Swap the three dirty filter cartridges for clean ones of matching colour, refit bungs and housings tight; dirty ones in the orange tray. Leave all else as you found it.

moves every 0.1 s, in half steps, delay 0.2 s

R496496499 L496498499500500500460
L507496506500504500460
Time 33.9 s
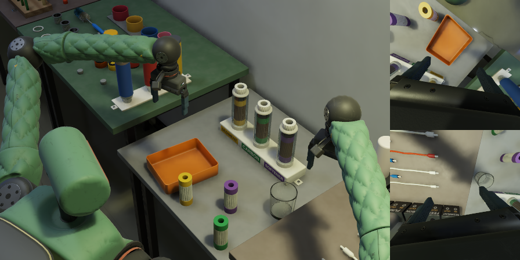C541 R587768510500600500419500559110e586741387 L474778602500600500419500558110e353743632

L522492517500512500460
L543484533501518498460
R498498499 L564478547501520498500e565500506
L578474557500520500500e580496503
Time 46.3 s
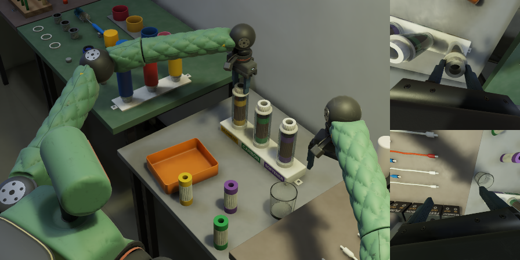C541 R587768510500600500419500558110e585741386 L536794648501600500438501578042e410755631

hold
hold
hold
hold
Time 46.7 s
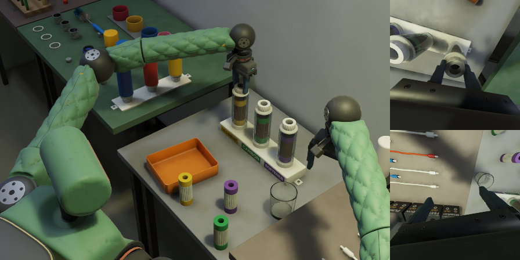C541 R587768510500600500419500558110e586741386 L536794648500600500438501579041e410755631

L496496499500456500500
L496496499500412500500
L498496499500394500500
L498496499500394500500e517488490
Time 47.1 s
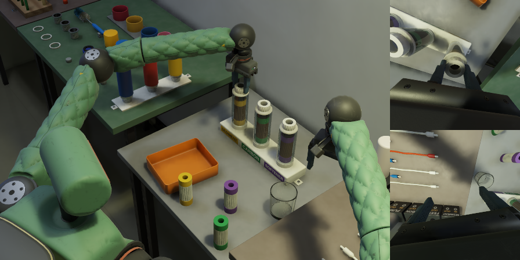C541 R587768510500600500419500558110e586741387 L536794648501600500423501564041e410754631

L496496499500394500500
L496494501500394500500
L496494501500394500500
L496494499500390500500
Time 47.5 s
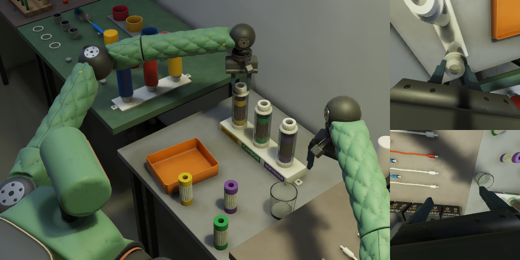C541 R587768510500600500419500558110e585741387 L536794648501600500400501492041e410751630

L496494499500392500500e519486491
L496494499498394499500
L496494499498392499500
L496494499498390501500
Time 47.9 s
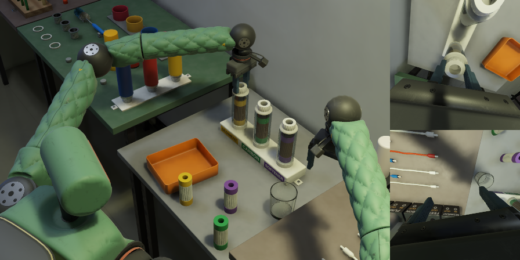C541 R587768510500600500419500558110e585741387 L536794648501600500435501424041e410748629

L496492499498392501500e520486487
L496492499498392499500e520482487
L496492499498394499500e522484487
L496492499498392499500
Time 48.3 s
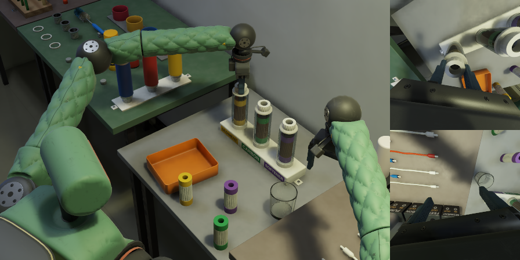C541 R587768510500600500419500558110e585741386 L536794648500600500509500400041e410743627

L496492499498390499500
L496492499498394499500
L496492499498392499500
L496490499498394499500
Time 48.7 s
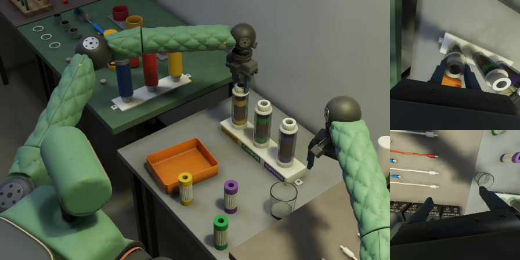C541 R587768510500600500419500558110e585741386 L536794648500600500577500436041e410738625

L496490499498392499500e521482485
L496490499500392500500e522478481
L497490497500390500500e524480482
L496490499500392500500e524482482
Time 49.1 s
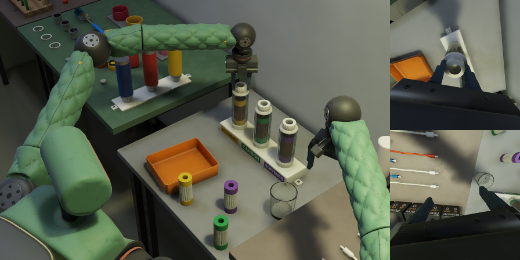C541 R587768510500600500419500558110e585741386 L536794648500600500600500509041e410734623

L496490499500394500500
L496490499500392500500
L496488499499394502500
L496488499499398502500
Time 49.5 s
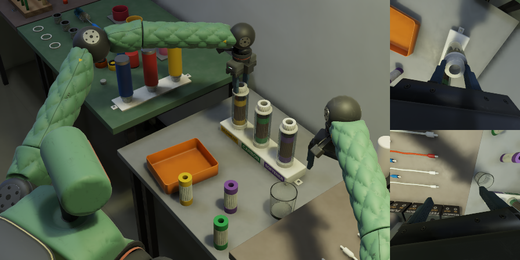C541 R587768510500600500419500558110e585741386 L536794648501600500564500576041e411727620

L496488499499438502500
L496488499500478500500
L496488499500496500500
hold
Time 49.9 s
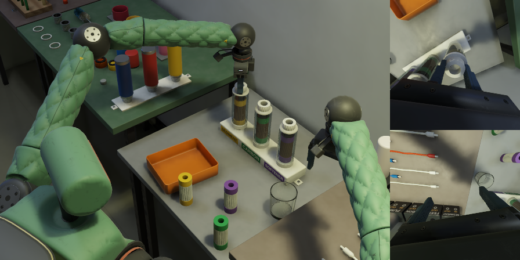C541 R587768510500600500419500558110e585741386 L536794648500600500513500599041e412722616

L496496499
hold
hold
hold
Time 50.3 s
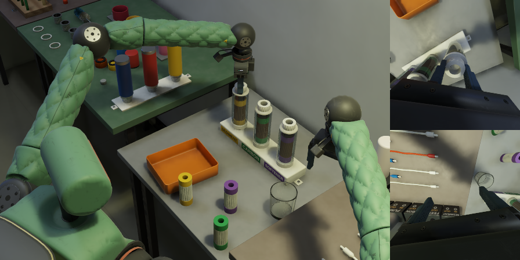C541 R587768510500600500419500558110e585741386 L536794648500600500512500599041e412722616

L496498499
hold
hold
hold
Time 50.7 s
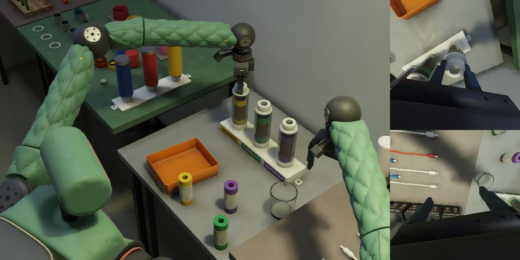C541 R587768510500600500419500558110e585741386 L536794648500600500512500599041e412722616

L496498499500500500513
hold
hold
hold
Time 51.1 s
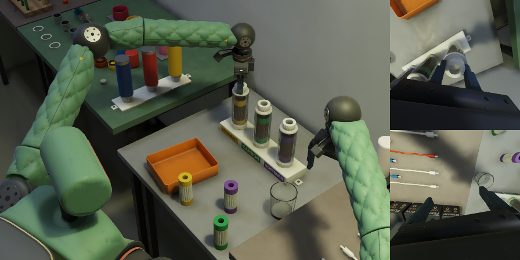C541 R587768510500600500419500558110e586741387 L536794648500600500512500599049e412722616

hold
L498494499500528500500
L498490499500574500500
L496492499500604500500
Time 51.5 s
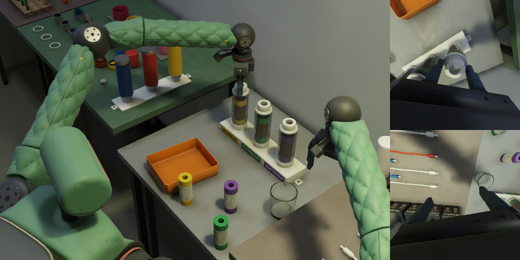C541 R587768510500600500419500558110e586741387 L536794648500600500514500599054e412722616

L496496501500612500500
L496496501500614500500
L498498499501614498500e515538514
L499498498501614498500
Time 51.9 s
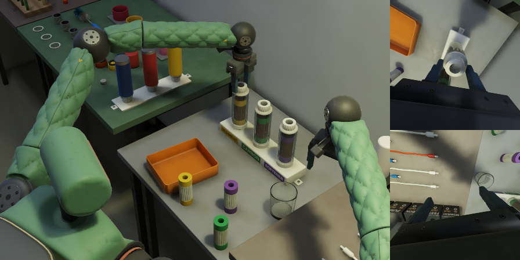C541 R587768510500600500419500558110e586741387 L536793648500600500570500571054e411728620

L497498497500614500500
L496498499500616500500
L496498501500616500500
L496498501501614498500e516532509
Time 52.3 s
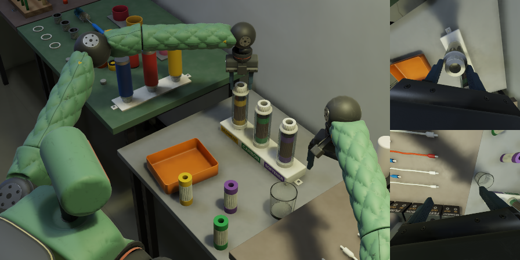C541 R587768510500600500419500558110e586741386 L536793647500600500599500485054e410734623

L496498499501612498500
L499496498501612498500
L498498499500614500500
L496498499500614500500
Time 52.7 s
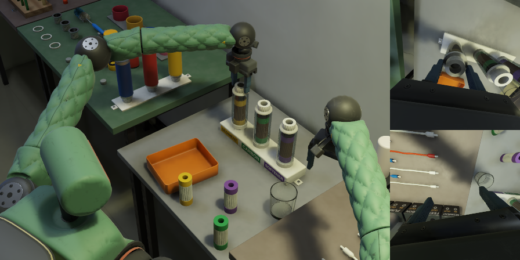C541 R587768510500600500419500558110e586741387 L536793648500600500555499417054e410739626

L496500499500614500500e520526503
L496498499500614500500
L496496499501612498500
L498498499501614498500
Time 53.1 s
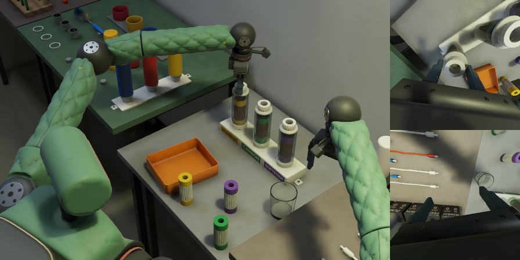C541 R587768510500600500419500558110e586741386 L536793648500600500475500403054e410745628

L498498501500616500500
L496498499500614500500e520524501
L496498499500612500500
L496496499501614498500
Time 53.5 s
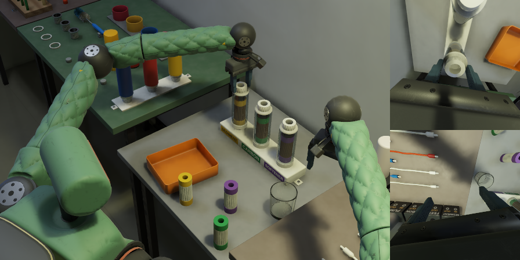C541 R587768510500600500419500558110e585741386 L536793648500600500416500445054e410749629

L496498499500614500500
L496498499500616500500e519520499
L498498499500614500500
L498496499501586498500
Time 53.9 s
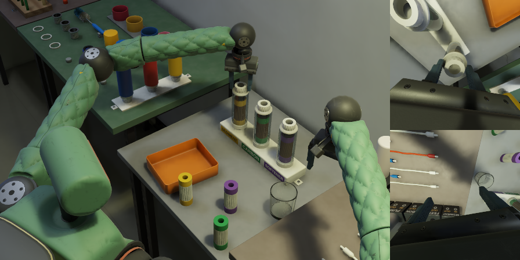C541 R587768510500600500419500558110e586741386 L536794648500600500403500525054e410753630

L498498499500546500476
L496498501500518500500
L496498499
L496498499500502500500
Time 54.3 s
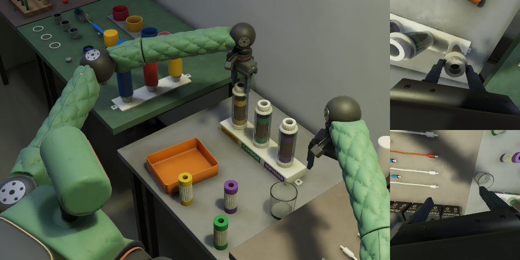C541 R587768510500600500419500558110e586741386 L536794648500600500436500577044e410755631

hold
hold
hold
hold
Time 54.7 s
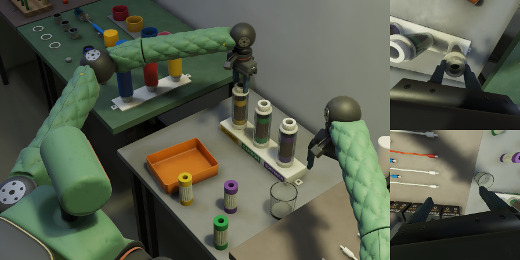C541 R587768510500600500419500558110e585741386 L536794648500600500438500578041e411755631

L496496499500456500500
L496496499500412500500
L496496499500394500500e515490492
L496496499500392500500
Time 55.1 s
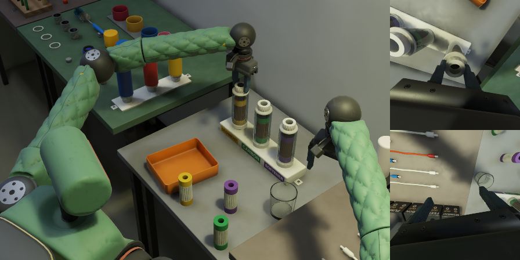C541 R587768510500600500419500558110e586741386 L536794648500600500423500564041e411755631

L496496499500392500500
L496494499500392500500
L496494499500394500500e517488492
L496494499500394500500
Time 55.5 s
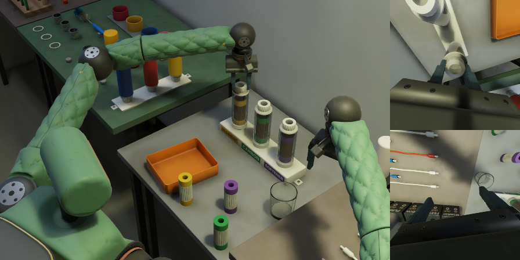C541 R587768510500600500419500558110e585741387 L536794648500600500400500490041e410752630

L496494499500394500500
L496494499500392500500
L496494499499394502500e520484487
L496494499500392500500
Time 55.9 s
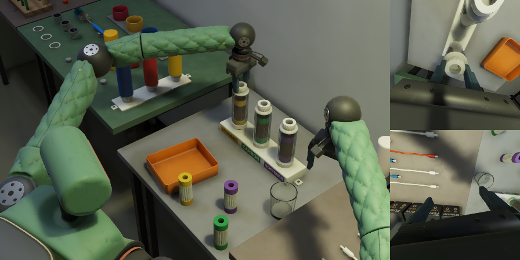C541 R587768510500600500419500558110e586741386 L536793648501600500436500423041e410748629

L496492499498394499500
L496492499498392499500
L498494499500392500500
L499496498499392502500e525486486
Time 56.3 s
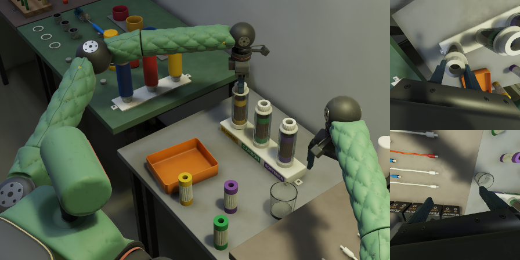C541 R587768510500600500419500558110e586741386 L536793648501600500509500400041e409743627

L496496499500392500500
L496494499500394500500
L496494499500392500500
L498496499500394500500e523484486
